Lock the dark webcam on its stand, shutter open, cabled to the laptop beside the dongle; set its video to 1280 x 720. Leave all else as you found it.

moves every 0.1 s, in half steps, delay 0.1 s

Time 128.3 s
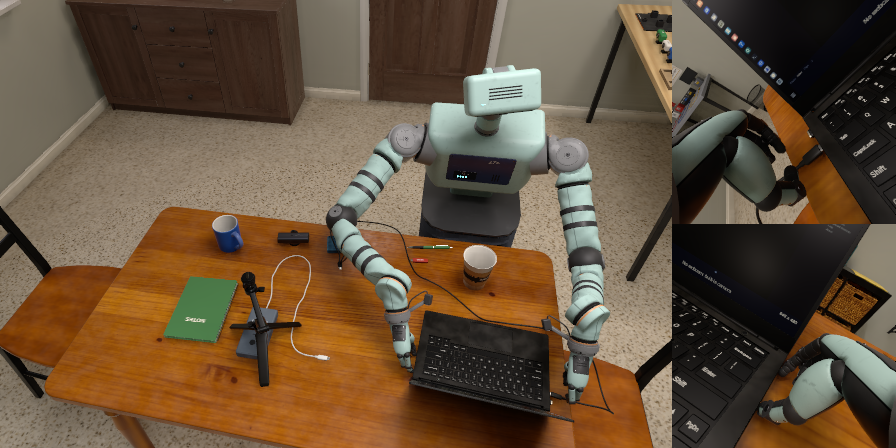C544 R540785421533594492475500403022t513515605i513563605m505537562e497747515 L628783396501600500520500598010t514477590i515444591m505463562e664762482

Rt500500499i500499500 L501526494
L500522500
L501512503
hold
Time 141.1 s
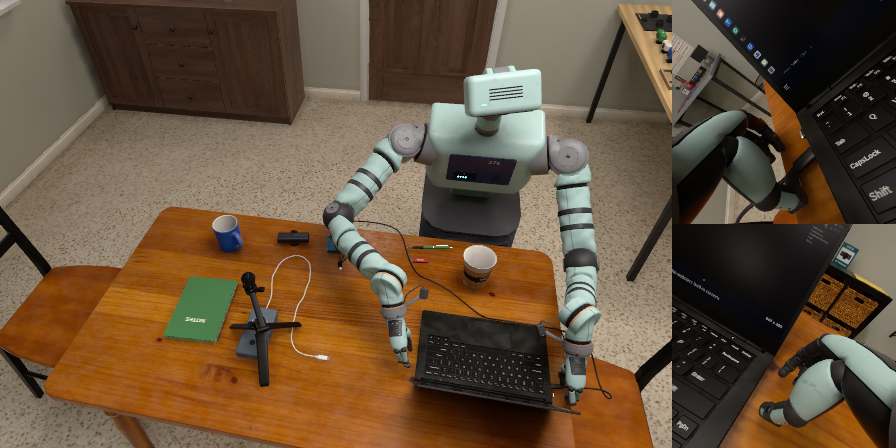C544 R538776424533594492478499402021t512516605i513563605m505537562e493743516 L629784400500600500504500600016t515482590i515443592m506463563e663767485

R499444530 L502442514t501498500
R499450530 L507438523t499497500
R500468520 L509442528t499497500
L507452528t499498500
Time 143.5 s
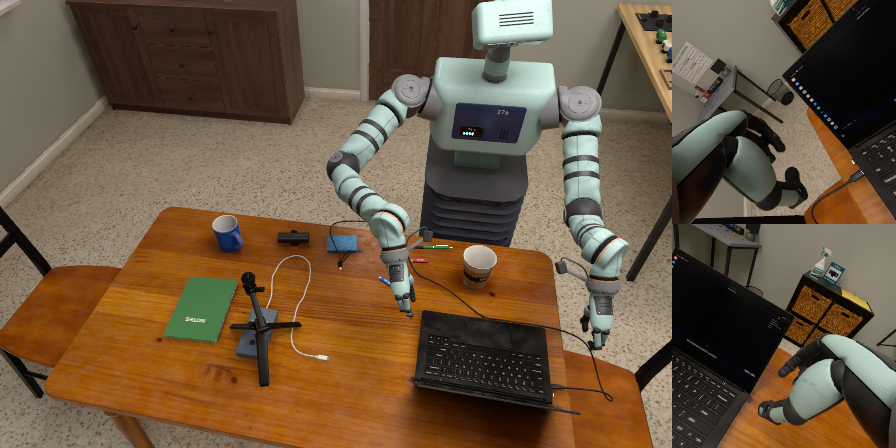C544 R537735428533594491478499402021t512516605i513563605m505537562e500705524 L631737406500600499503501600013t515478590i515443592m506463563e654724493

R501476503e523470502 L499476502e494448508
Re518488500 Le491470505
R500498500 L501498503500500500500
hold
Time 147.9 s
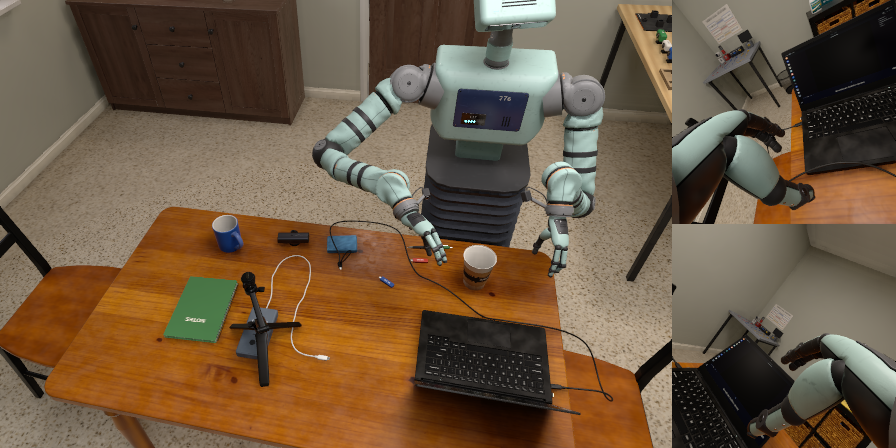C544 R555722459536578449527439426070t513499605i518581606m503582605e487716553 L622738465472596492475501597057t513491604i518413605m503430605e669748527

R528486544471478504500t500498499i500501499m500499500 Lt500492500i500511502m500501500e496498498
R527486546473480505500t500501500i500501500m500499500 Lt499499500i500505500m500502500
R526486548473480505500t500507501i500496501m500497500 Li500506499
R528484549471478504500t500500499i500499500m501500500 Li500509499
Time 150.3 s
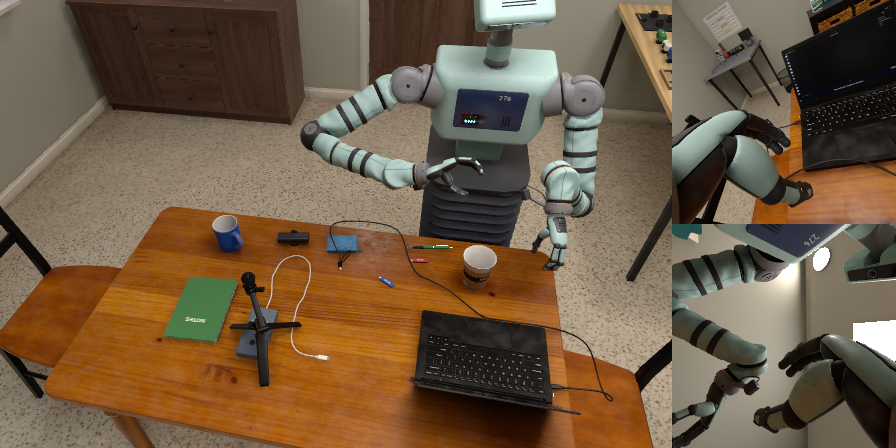C544 R582708504573524437557427538051t513508605i518572605m503572605e479709566 L622739465472596492475500597046t513490605i518432606m504431605e669748528

B500498499
B499491498
B497482496
B496473493
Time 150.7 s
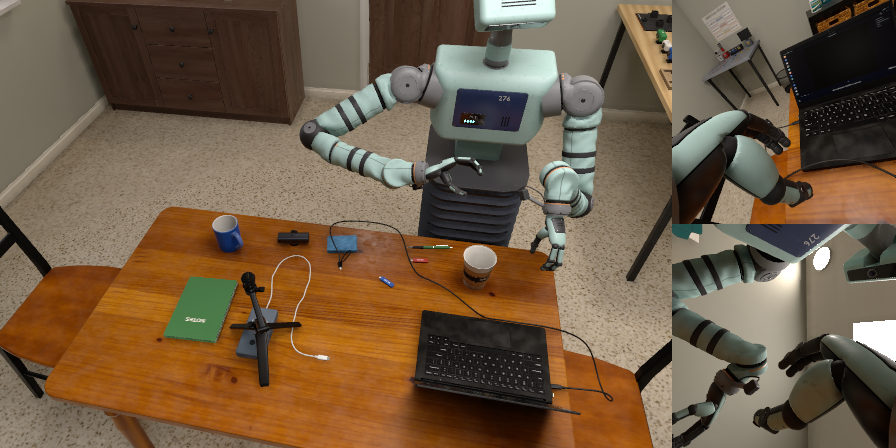C544 R577708506573525436558427537052t513507605i518572605m503572605e475709568 L617739466471595493476500597046t513490605i518432606m504431605e665748529

B495464490
B493456488
B492450486
B491444485
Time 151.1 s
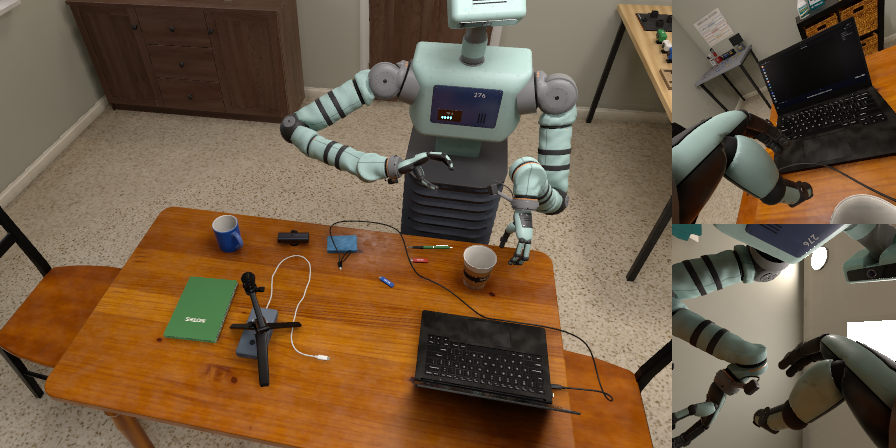C544 R554708514570524433559427535052t513507605i518572605m503572605e457709579 L592739473471596494480500598046t513490605i518432606m504431605e645748533

B491439484
B490435483
B489433482
B489433482
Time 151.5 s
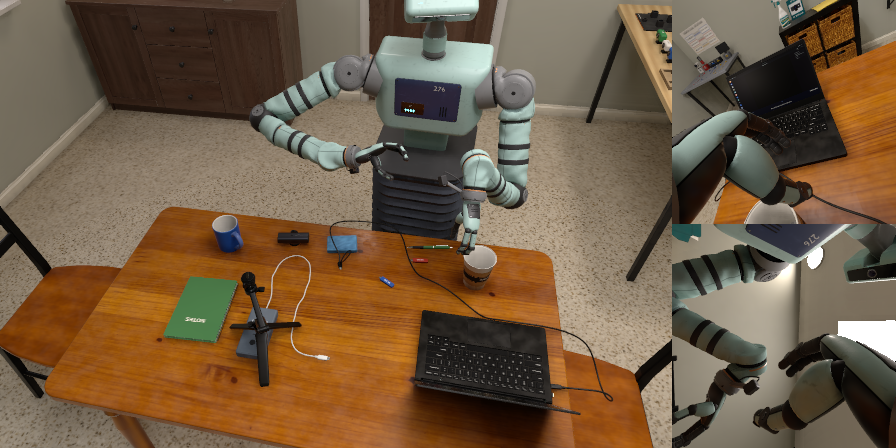C544 R527708526567524430560427532052t513507605i518572605m503572605e430709597 L564739483471596495485500599046t513490605i518432606m504431605e616748541

B490433482
B490435482
B490439483
B491444485
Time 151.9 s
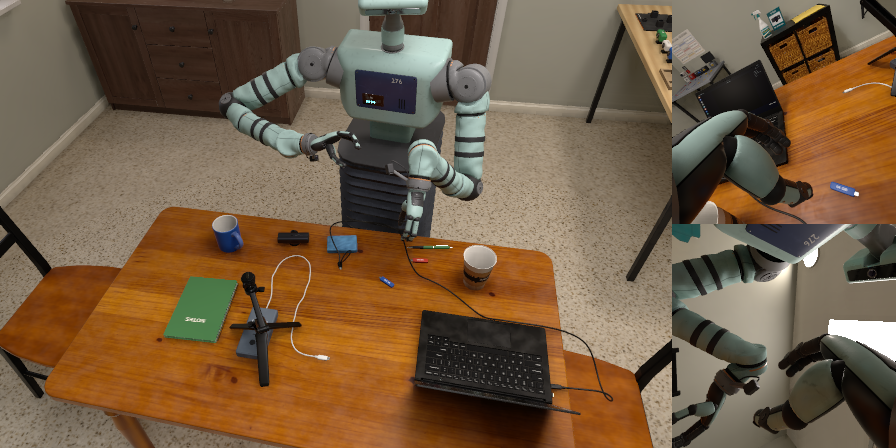C544 R497708541563524426562427529052t513507605i518572605m503572605e404709617 L531739496471596497490500599046t513490605i518432606m504431605e587748551

B493450487
B494457489
B494465491
B496474493
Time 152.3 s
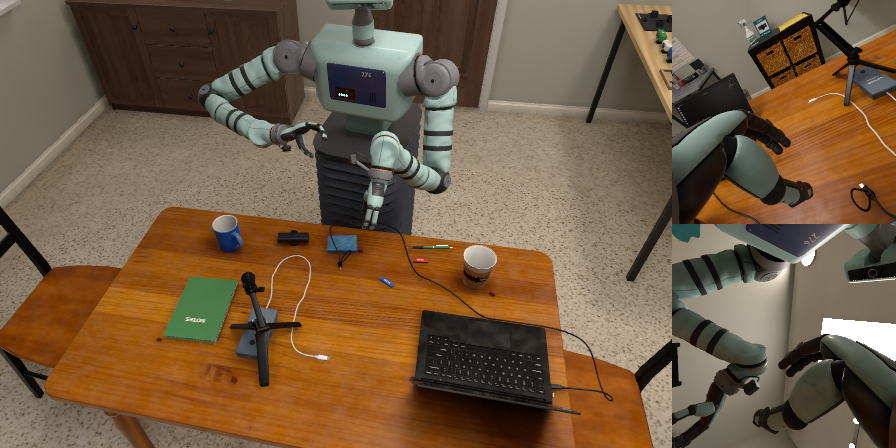C544 R477708552561524424563427527052t513507605i518572605m503572605e387710631 L509739506471596498493500600046t513490605i518432606m504431605e567748559

B498483495
B499492498
hold
hold
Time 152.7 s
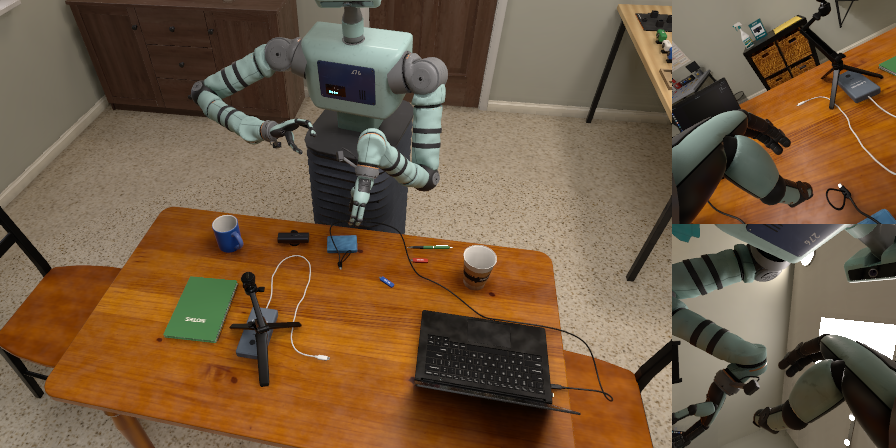C544 R472708554560524424563427526052t513507605i518572605m503572605e383710634 L505739508471596498494500600046t513490605i518432606m504431605e563748561

hold
hold
hold
hold
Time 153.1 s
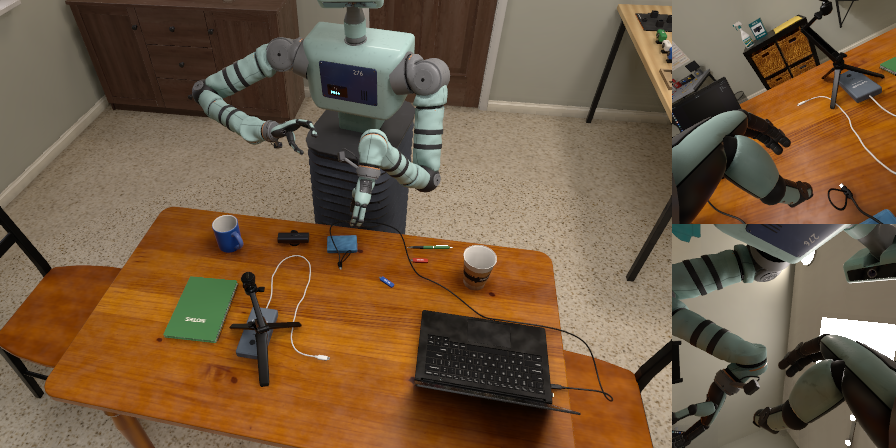C544 R473708554560524424563427526052t513507605i518572605m503572605e383709634 L505738508471596498494500600046t513490605i518432606m504431605e562748561

hold
hold
L505520503
L507544503500498500500
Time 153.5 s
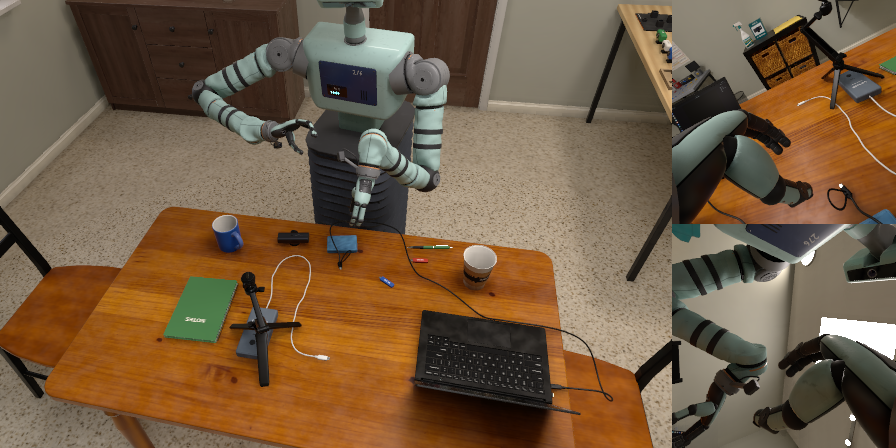C544 R473708554560524424563427526052t513507605i518572605m503572605e383709634 L505741508471596498494500600046t513490605i518432606m504431605e564748561

L508558502
L508566502501498503500
L507570503501496503500e550500515
L505570503e543498511
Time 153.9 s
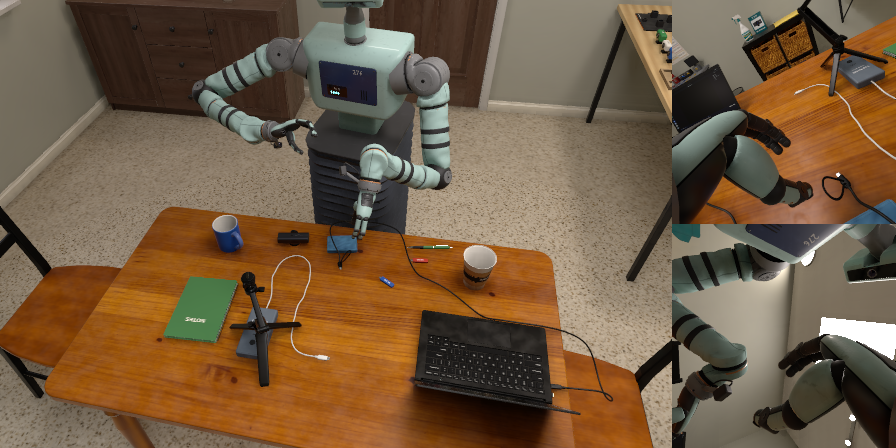C544 R473708554560524424563427526052t513507605i518572605m503572605e383709634 L506757509470595498492500600046t513490605i518432606m504431605e575749565

L497564501e527498508
L488554501e511500505
L488542501e504500502
L491530500e502500501
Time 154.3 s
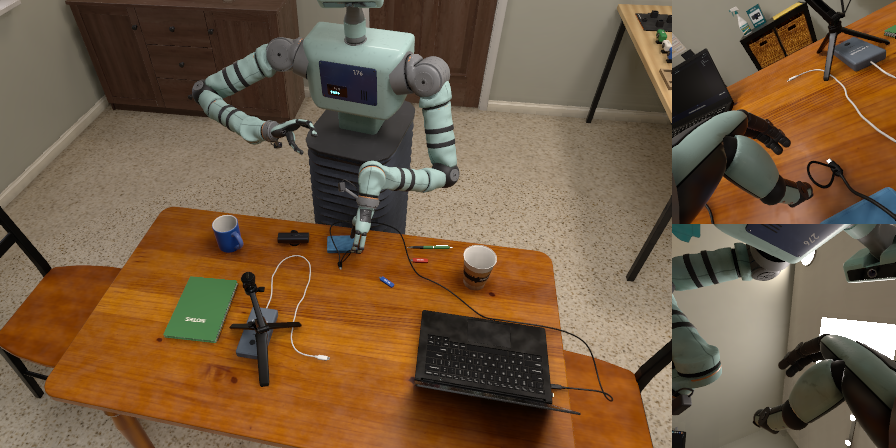C544 R473708554560524424563427526052t513507605i518572605m503572605e383709634 L504768508470595498492500600046t513490605i518432606m504431605e579749566

L496514500
hold
hold
L496514503
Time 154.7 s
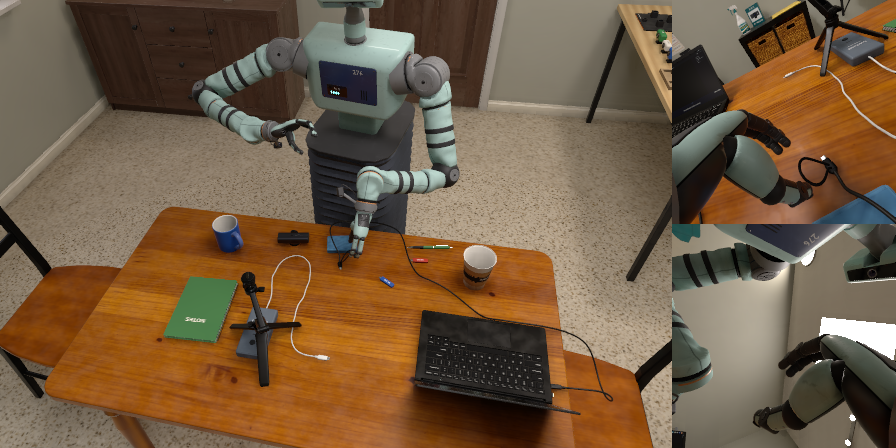C544 R473708554560524424563427526052t513507605i518572605m503572605e383709634 L504770508470595498492500600046t513490605i518432606m504431605e579749566

L490530502
L488536501
L489534499
L493526501
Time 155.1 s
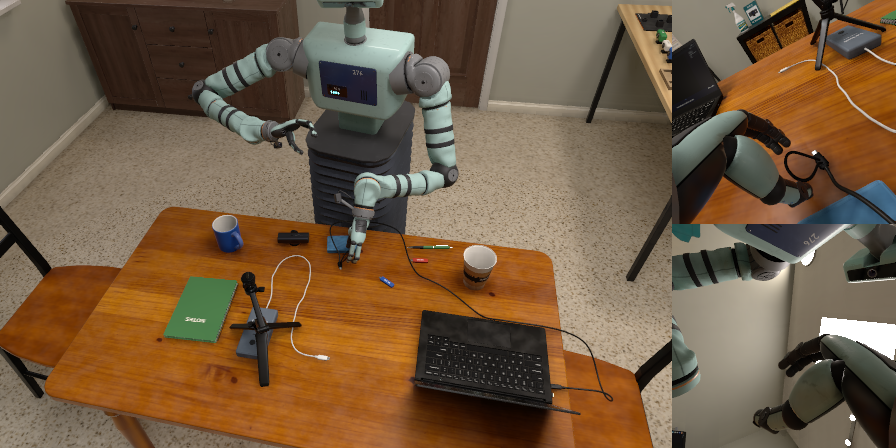C544 R473708554560524424563427526052t513507605i518572605m503572605e383709634 L501778508470595498492500600046t513490605i518432606m504431605e578749567

L495516502
L497508501
L499500502e501498494
Le501498494
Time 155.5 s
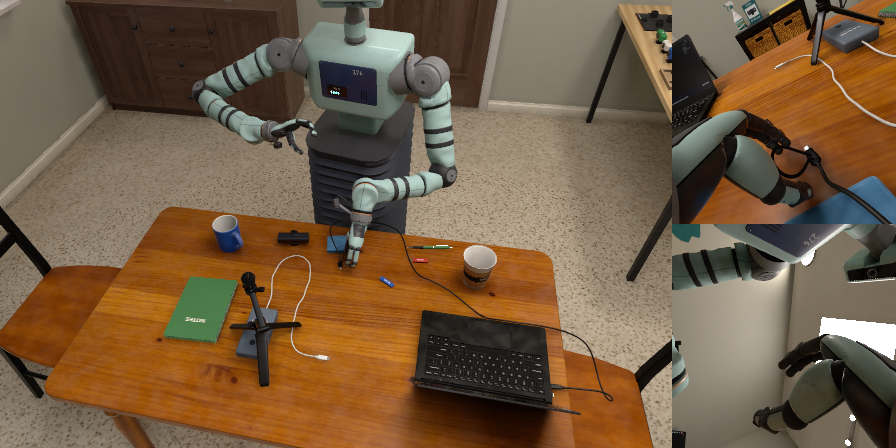C544 R473708554560524424563427526052t513507605i518572605m503572605e383709634 L500781508470595498492500600046t513490605i518432606m504431605e578749567

hold
hold
Lt500495500i500505500m500505500
hold
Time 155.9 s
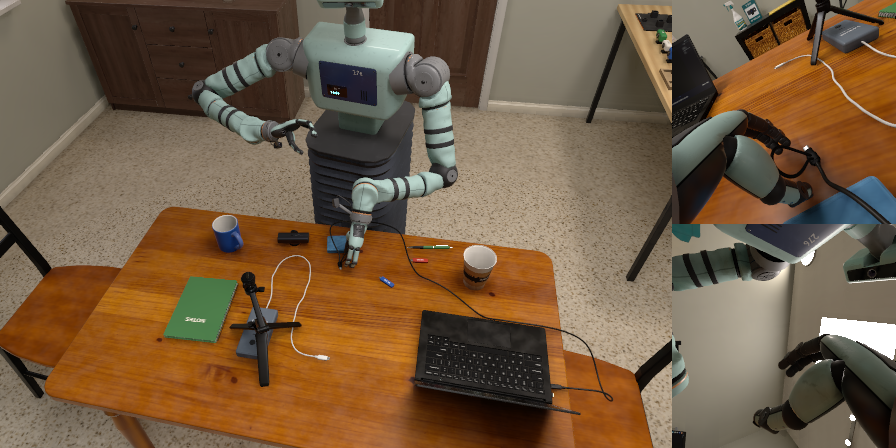C544 R473708554560524424563427526052t513507605i518572605m503572605e383709634 L500781508470595498492500600044t513489605i518433606m504432605e578749567

Li500505500m500505500
Lt500496500i500506500m500505500
Lt500496500i500506500m500505500
Lt500496500i500506500m500505500
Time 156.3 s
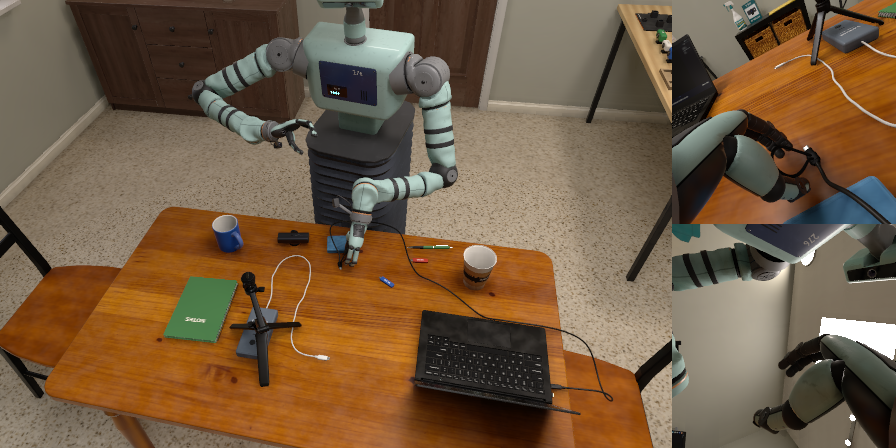C544 R473708554560524424563427526052t513507605i518572605m503572605e383709634 L500781508470595498492500600032t513484605i518440606m504439605e578749567

Lt500496500i500506500m500505500
Lt500496500i500506500m500505500
Lt500495500i500507500m500505500
Lt500495500i500507500m500505500
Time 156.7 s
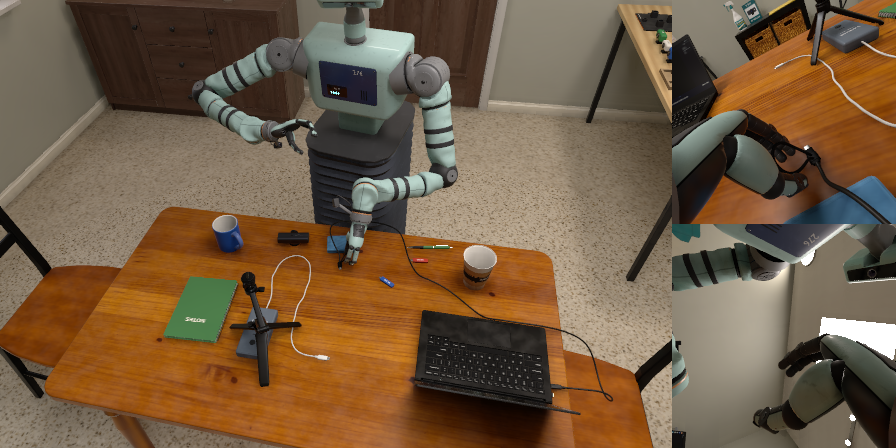C544 R473708554560524424563427526052t513507605i518572605m503572605e383709634 L500781508470595498492500600019t513479605i518448606m504446605e578749567

Lt500495500i500507500m500505500
Lt500495500i500507499m500505500
Lt500495500i500507499m500505500
Lt500494500i500506499m500505500
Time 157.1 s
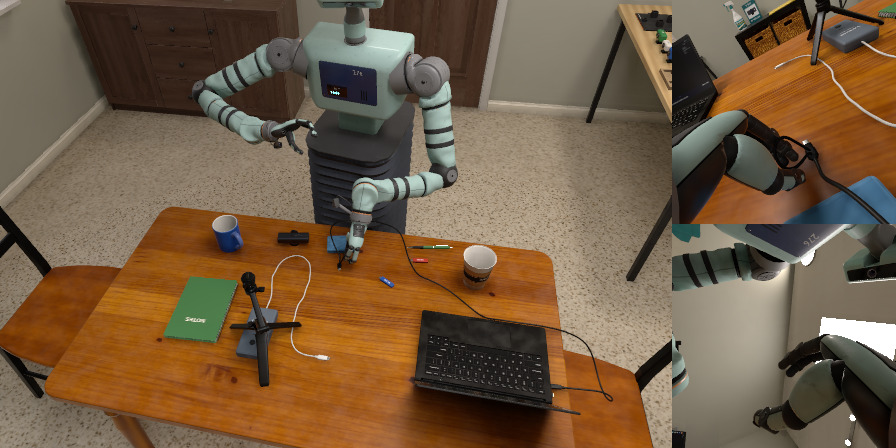C544 R473708554560524424563427526052t513507605i518572605m503572605e383709634 L500781508470595498492500600008t513474605i518455605m504451605e578749567

Lt500494500i500505499m500505500
Lt500494500i500505499m500505500
Lt500493500m500505500
Lt500492500m500505500
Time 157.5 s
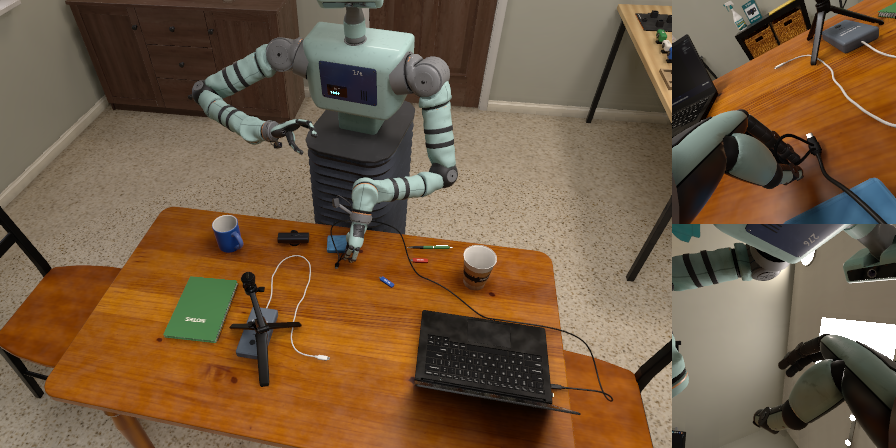C544 R473708554560524424563427526052t513507605i518572605m503572605e383709634 L500781508470595498492500600000t512469606i518458605m504458606e578749567

Lt500491499m500505500
Lt501491498m500501499
Lt502486496i499509497m500504498
Lt502481494i498512495m500506497
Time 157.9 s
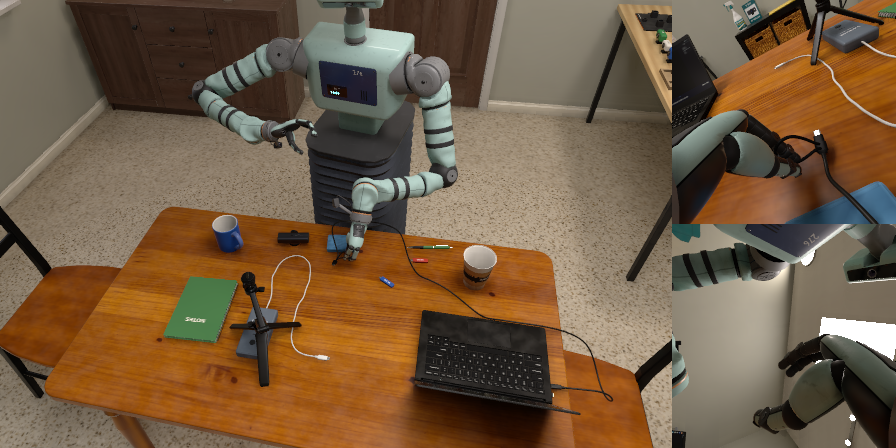C544 R473708554560524424563427526052t513507605i518572605m503572605e383709634 L500781508470595498492500600000t512466606i519458605m503460605e578749567

Lt502480493i498513494
Li497512495m501505498
Lt502480493
hold
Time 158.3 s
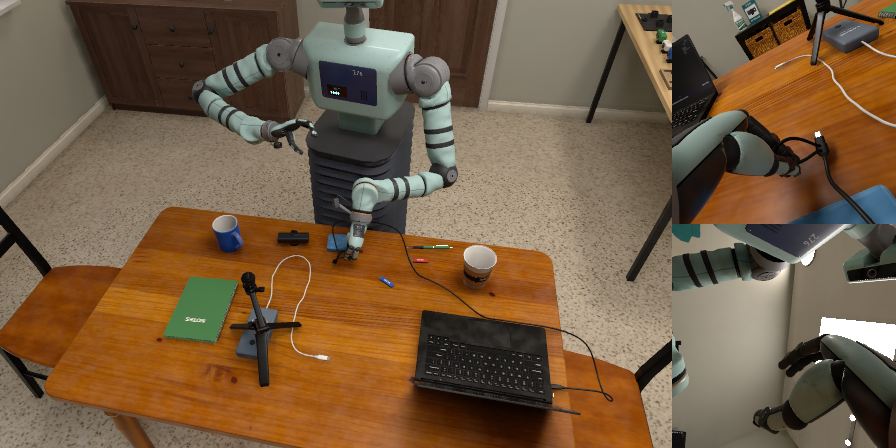C544 R473708554560524424563427526052t513507605i518572605m503572605e383709634 L500781508470595498492500600000t513466606i520460605m504463605e578749567

hold
hold
Lm500503498
L502494501
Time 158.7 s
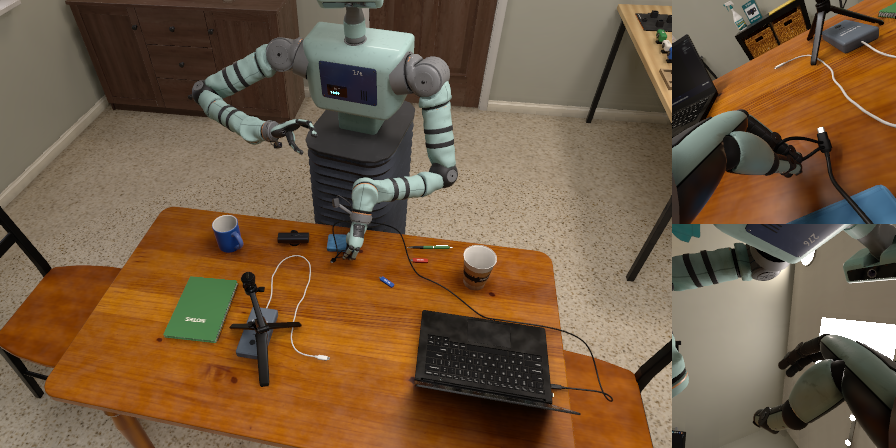C544 R473708554560524424563427526052t513507605i518572605m503572605e383709634 L500781508470595498492500600000t514465606i521460605m504464604e578749567

L502472501
L501444503
L501424503e484500492
L501414503499500502500e479498488
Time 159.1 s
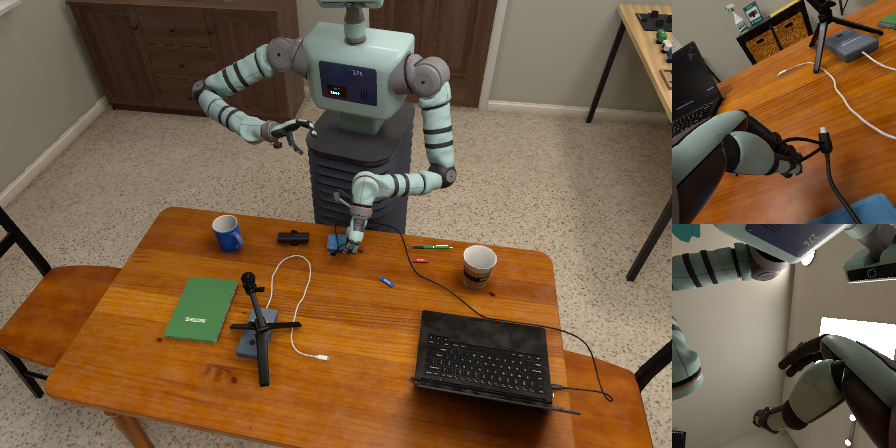C544 R473708554560524424563427526052t513507605i518572605m503572605e383709634 L500768508469595498492500600000t514465606i521460605m504464604e576750566

L501414507502506510500e489498490
L500420513504512520500e505496494
L501430516503516526500
L502438519503518530500
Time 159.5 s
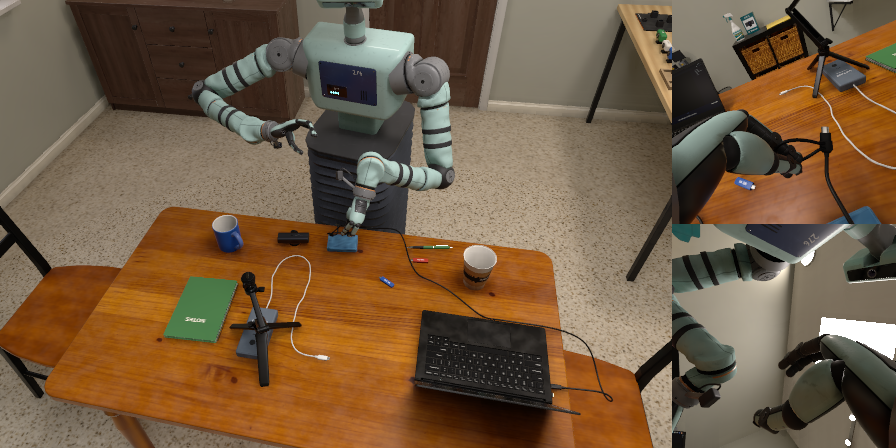C544 R473708554560524424563427526052t513507605i518572605m503572605e383709634 L499753511458591502500497600000t514465606i521460605m504464604e576749565

L501442521505518531500
L500442520505520531500
L499442517505520531500
L499442517505518531500
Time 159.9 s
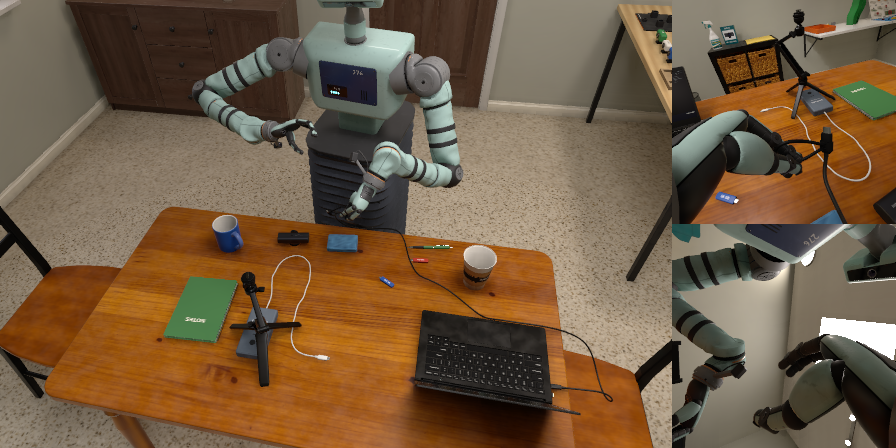C544 R473708554560524424563427526052t513507605i518572605m503572605e383709634 L498741515439578513515495599000t514465606i521460605m504464604e582747565

L500442520505518531500
L500442520505520531500
L498444519503520530500
L499448517503518530500
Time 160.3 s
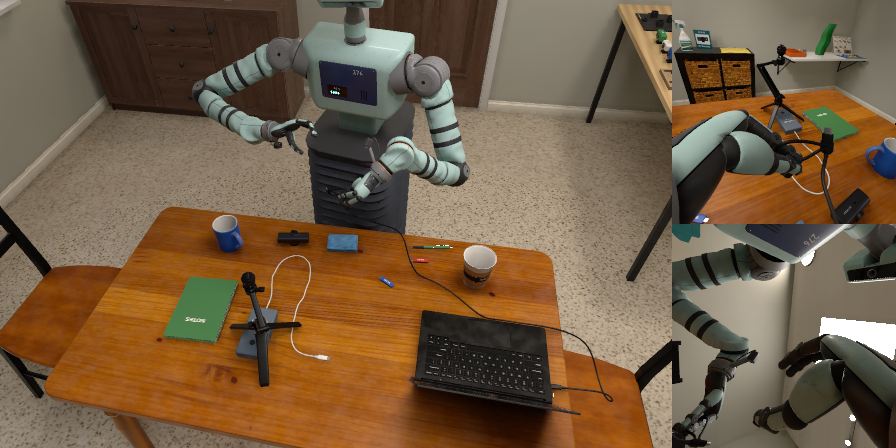C544 R473708554560524424563427526052t513507605i518572605m503572605e383709634 L497728520425562525530497595000t514465606i521460605m504464604e586746564

L499456515503514526500
L499466511502510519500
L499480506502506510500
hold
